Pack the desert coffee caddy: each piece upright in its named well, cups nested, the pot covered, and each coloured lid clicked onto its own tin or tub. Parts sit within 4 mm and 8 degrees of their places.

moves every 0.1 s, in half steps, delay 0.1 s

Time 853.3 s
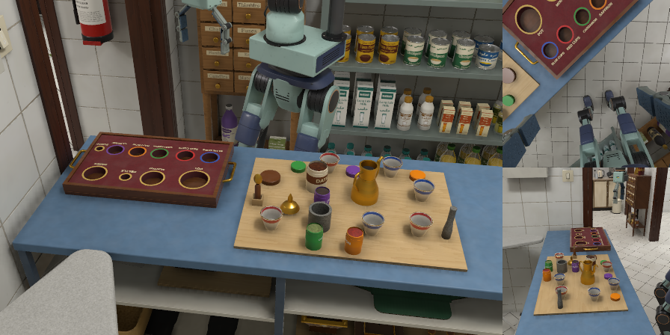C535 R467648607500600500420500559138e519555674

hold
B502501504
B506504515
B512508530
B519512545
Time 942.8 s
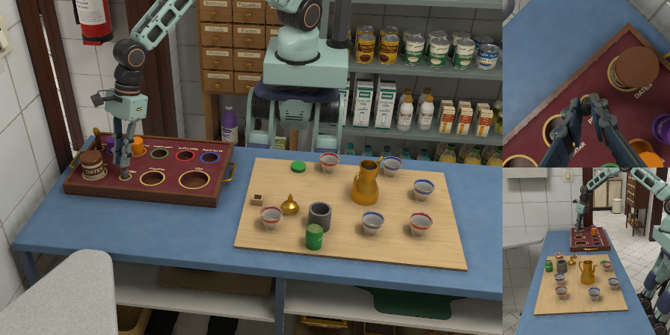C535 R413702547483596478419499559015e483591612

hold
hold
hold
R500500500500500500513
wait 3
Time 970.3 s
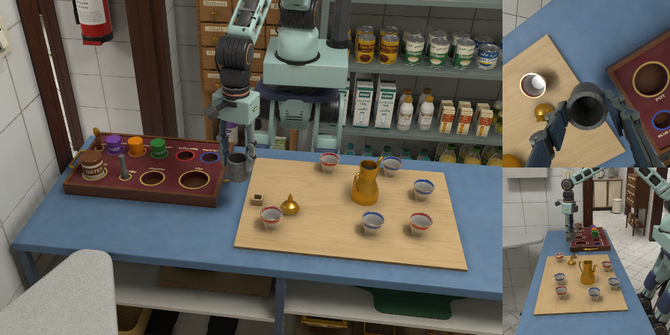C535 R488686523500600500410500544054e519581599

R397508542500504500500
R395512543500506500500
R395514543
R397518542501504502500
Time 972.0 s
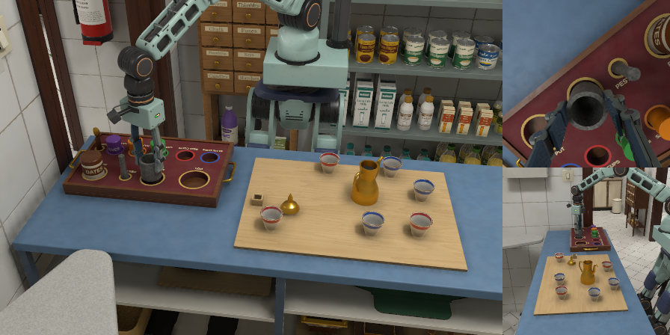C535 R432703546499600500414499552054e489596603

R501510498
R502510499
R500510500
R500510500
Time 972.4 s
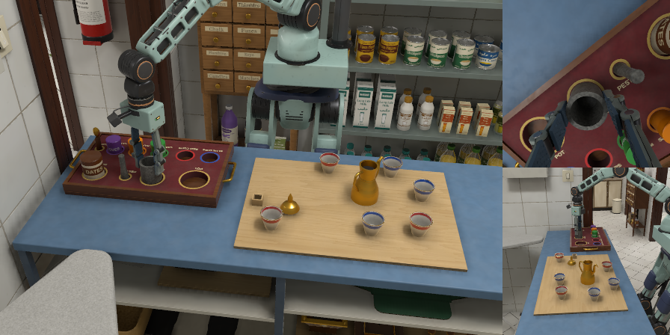C535 R432704545499600500414499552054e488597602

R500510500
R500510500
R500510500
R500510500
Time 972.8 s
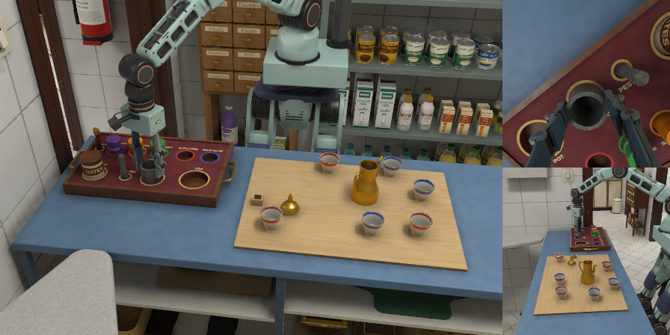C535 R432707545499600500414499552054e488598601

R501510502
R500510500
R500510500
R500498500
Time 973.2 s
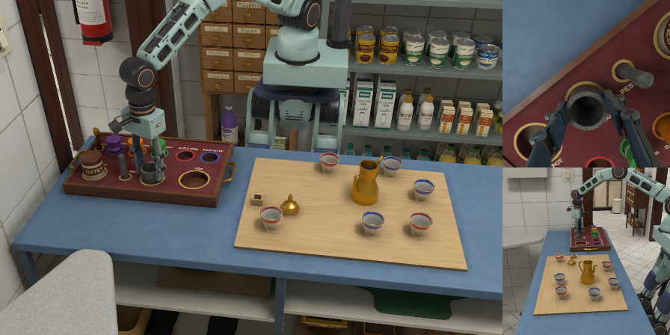C535 R432710545499600500414499552054e487599601

hold
hold
hold
hold
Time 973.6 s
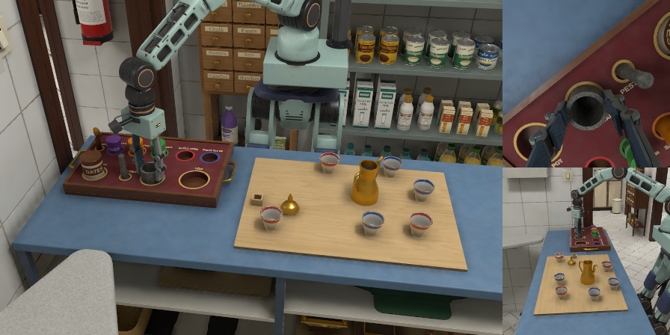C535 R432710545499600500414499552054e487599601

hold
R500500500500500500512
hold
hold
hold
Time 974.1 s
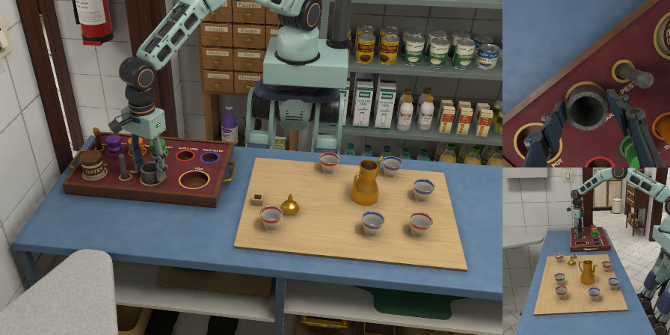C535 R432709545499600500414499552066e487599601

R500494500
R500472500
R507450496500500500506
R529440484
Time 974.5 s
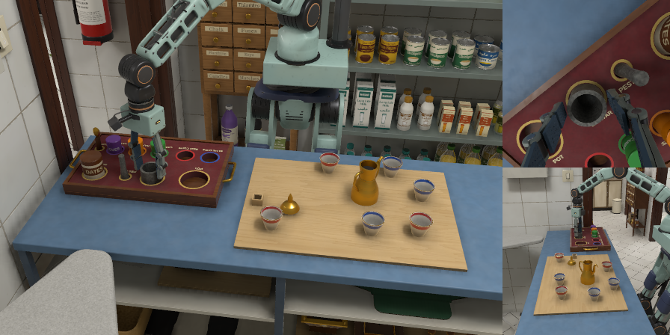C535 R432706545499600500414499552066e488598602

R554446471
R577458456
R589472453
R592482448
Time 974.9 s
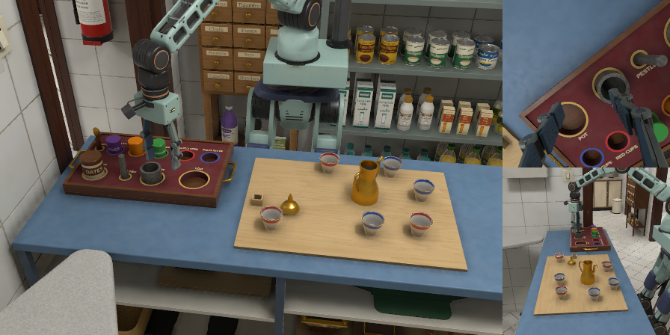C535 R445695538499600500414499552072e495591601

R595486445
R596492447
R596496447
R596500447
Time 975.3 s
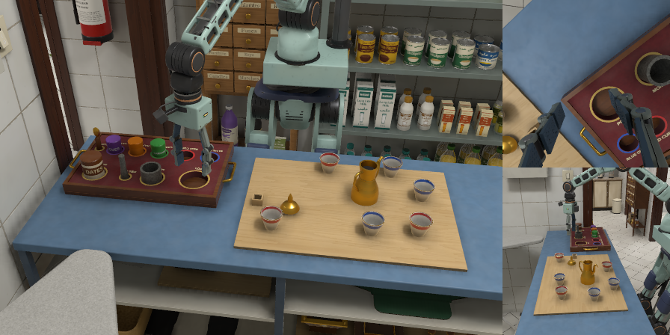C535 R466692527499600501414499552072e506588597

R595502445
R597506445
R596510447
R596514447
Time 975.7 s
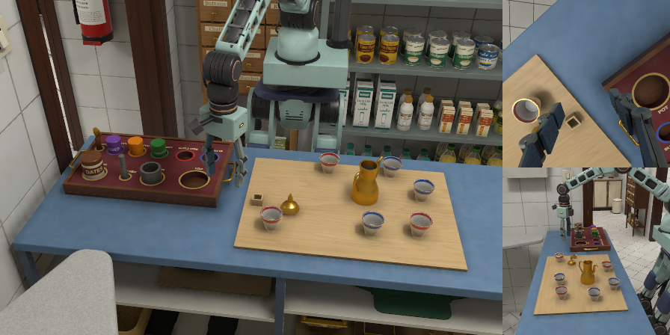C535 R484693517499600501414499552072e516590592

R594520448
R588528449
R577536456
R552538471
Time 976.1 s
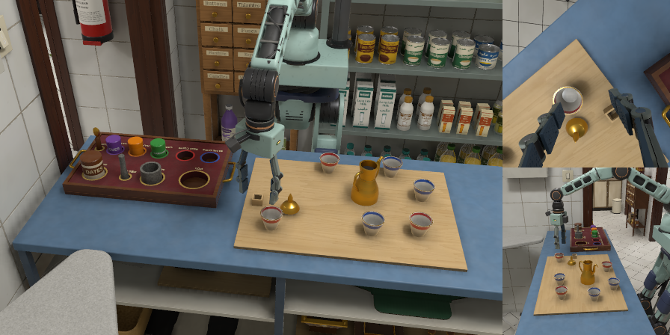C535 R507698505499600501414499552072e525596586

R527532484498500499500
R509518494
hold
R500500500
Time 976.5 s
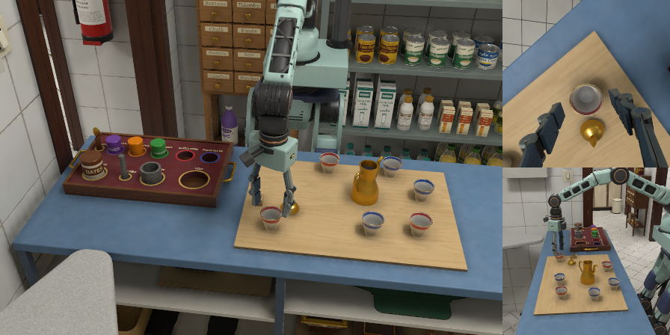C535 R512704502499600500414499552072e528602582

hold
R500504500
R498516501
R498528501
R500530500
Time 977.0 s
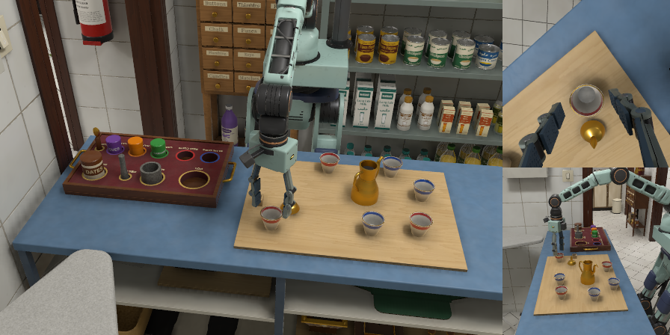C535 R512705502500600500414500552072e528602582

R500526500
hold
hold
hold
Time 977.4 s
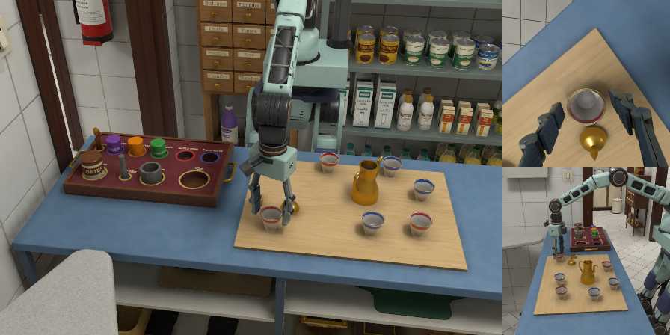C535 R512710502500600500414500552072e528604581

R500500500500500500471
hold
hold
hold
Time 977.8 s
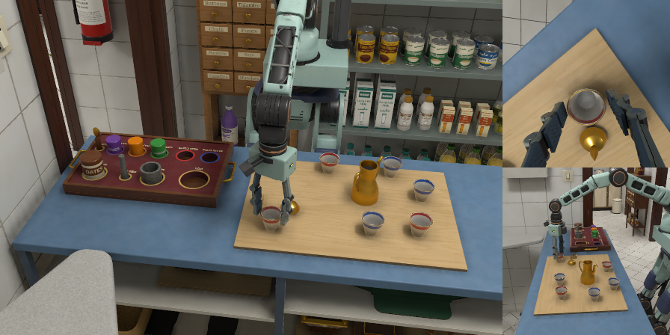C535 R512710502500600500414500552058e528604581

hold
hold
R499494502
R492478508
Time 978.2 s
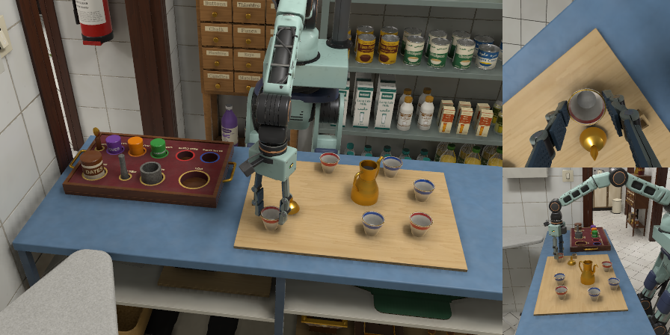C535 R512710502500600500414500552053e528604581

R481460522500502500500
R462454545500504500500
R447456566500506500500
R438464577502506499500
